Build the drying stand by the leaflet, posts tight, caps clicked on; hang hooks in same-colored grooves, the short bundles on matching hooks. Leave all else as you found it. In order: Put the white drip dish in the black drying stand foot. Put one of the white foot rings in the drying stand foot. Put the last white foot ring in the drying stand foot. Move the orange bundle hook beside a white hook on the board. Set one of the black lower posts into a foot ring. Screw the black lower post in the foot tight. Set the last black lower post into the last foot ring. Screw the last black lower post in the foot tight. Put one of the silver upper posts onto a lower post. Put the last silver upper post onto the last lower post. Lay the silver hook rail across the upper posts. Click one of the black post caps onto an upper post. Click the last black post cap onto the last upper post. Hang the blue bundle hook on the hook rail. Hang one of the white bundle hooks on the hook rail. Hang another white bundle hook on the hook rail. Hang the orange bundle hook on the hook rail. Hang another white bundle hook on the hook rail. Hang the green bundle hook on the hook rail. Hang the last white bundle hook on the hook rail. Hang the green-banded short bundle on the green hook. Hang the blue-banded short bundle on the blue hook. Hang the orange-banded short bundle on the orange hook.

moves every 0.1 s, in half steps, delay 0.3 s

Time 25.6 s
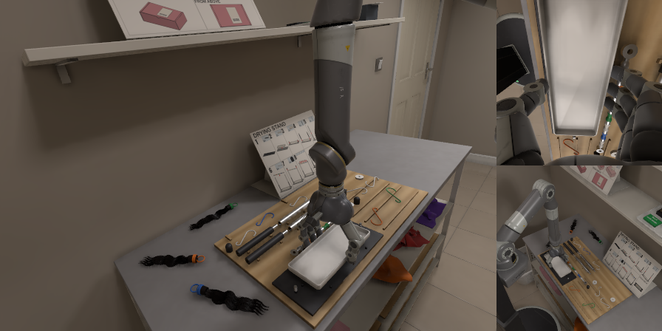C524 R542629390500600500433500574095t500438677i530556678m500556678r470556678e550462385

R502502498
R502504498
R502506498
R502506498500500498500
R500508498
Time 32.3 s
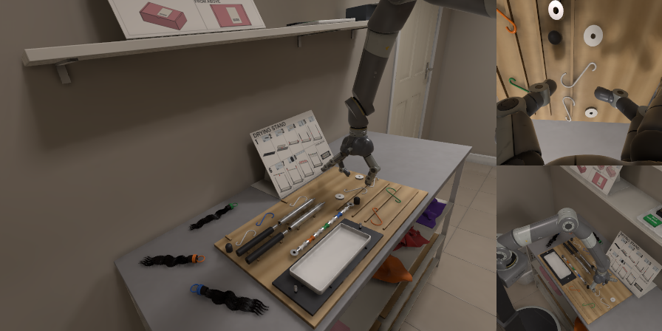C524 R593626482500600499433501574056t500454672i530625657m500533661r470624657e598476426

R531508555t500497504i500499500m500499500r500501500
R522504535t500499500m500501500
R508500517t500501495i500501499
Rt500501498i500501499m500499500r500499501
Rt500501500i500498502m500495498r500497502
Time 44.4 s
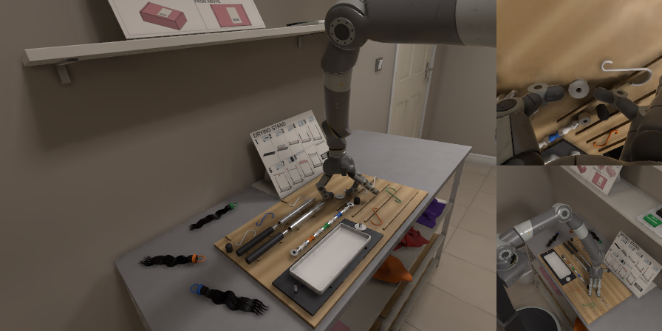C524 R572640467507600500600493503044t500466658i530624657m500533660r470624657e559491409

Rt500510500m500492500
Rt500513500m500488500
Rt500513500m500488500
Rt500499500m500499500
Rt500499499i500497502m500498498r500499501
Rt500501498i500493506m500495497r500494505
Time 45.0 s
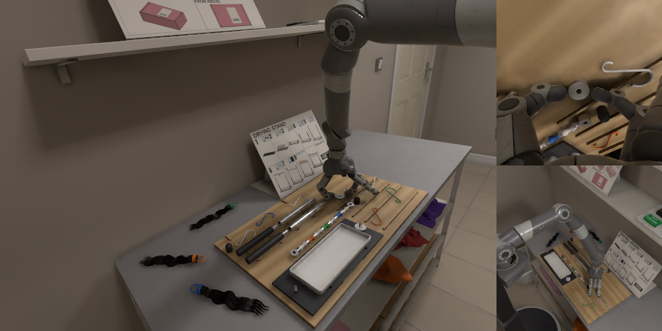C524 R572640467507600500600493503025t500475658i530624657m500524660r470624657e559491409

Rt500504498i500492506m500494497r500491508
Rt500504498i500492506m500494498r500491507
Ri500492506m500494498r500492506
Ri500492505r500492506
Rt500504499i500492505m500493498r500492505
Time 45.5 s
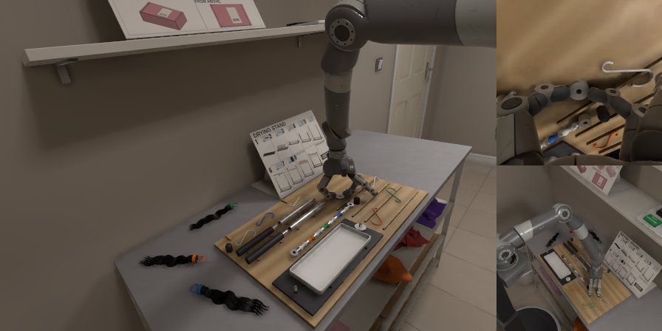C524 R572640467507600501600493503024t500475657i530616664m500522659r470617664e559491409

Ri500492505r500492505
Rt500505498i500492505r500495503
Ri500492505m500493497r500492505
hold
R498492498i500492505m500492497r500492505
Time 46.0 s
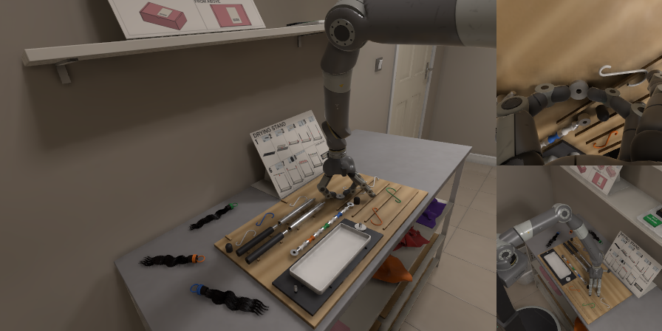C524 R572640467508600501600492503024t500475658i530610668m500522659r470610668e558491408

R497474496
R493464491499502504500i500492505r500495503
R490464481500506502500i500491504r500497501
R481470461500510500500
R466478435502514500500
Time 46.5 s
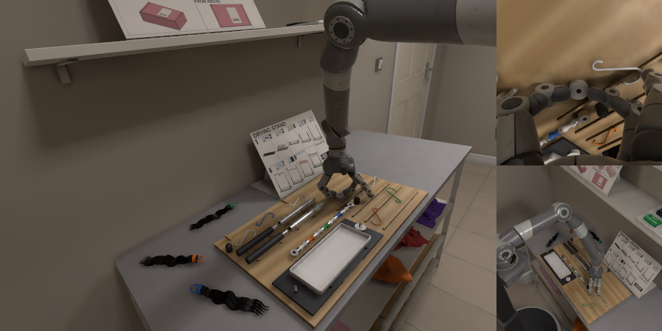C524 R572635466507600501600493503024t500475658i530602673m500522660r470602673e558487407

R453482411502520502500m500492496r500496502
R449482396500524502500
R445484394500526502500
R441486393500528502500
R441488393500530502500
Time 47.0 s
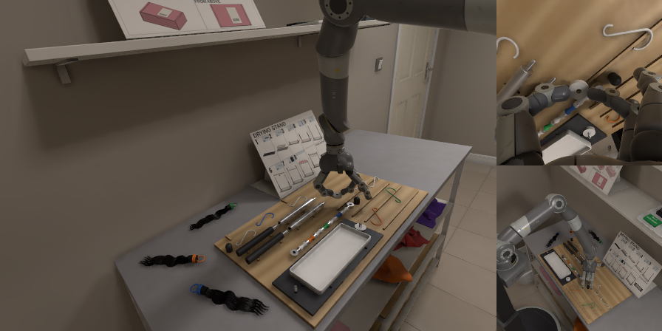C524 R562628446505600501599495487024t500475658i530595676m500522660r470598675e550475394

R439492393502534502500
R437496395502538502500
R437496395500538502500
R437498395500534502500
R437500395499530504500
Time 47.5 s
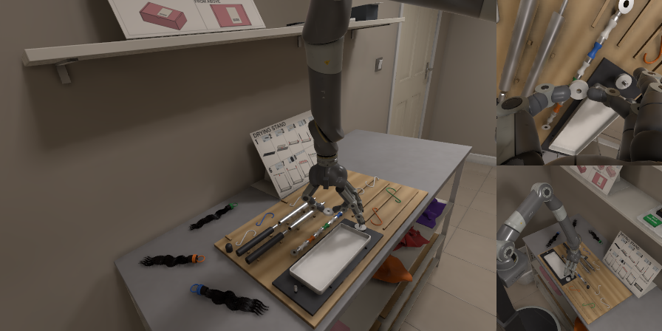C524 R547626420503600501591498460024t500475658i530595676m500522660r470596676e540468371

R439502395500524502500
R437502395500518502500
R437502395500516502500
R439504395500514502500
R446504404498510502500
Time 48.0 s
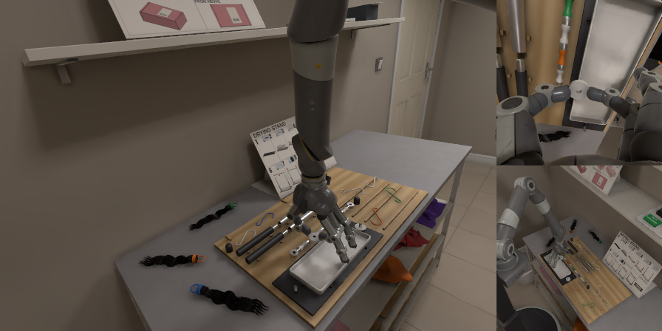C524 R527626387501600501575500433024t500475658i530595676m500522660r470596676e534467344

R454504419498508500500
R469510445500506500500
R483520474500504502500
R495520493
R500510500
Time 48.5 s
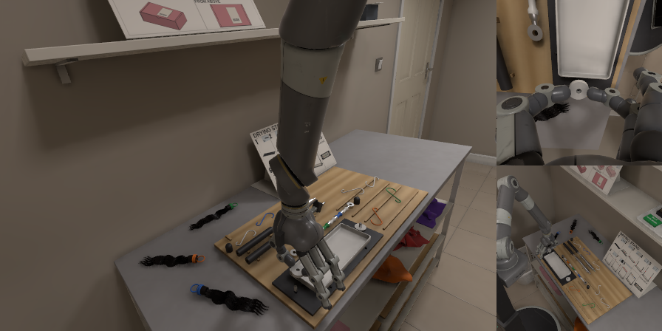C524 R514627365500600500568500426024t500475658i530595676m500522660r470596676e534471322

hold
hold
hold
R500502502
R502504502
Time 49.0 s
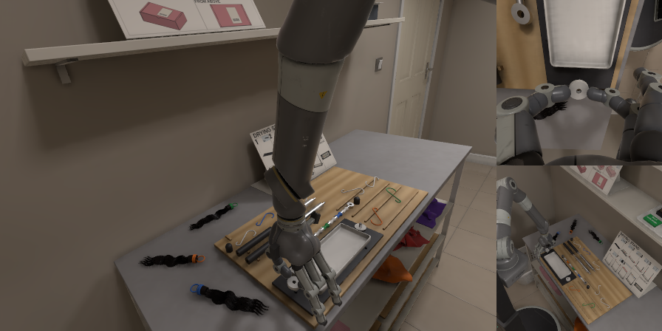C524 R513630362500600500567500426024t500475658i530595676m500522660r470596676e533473322

R502504500
R502504500
R502506500
R502508500
R502510500
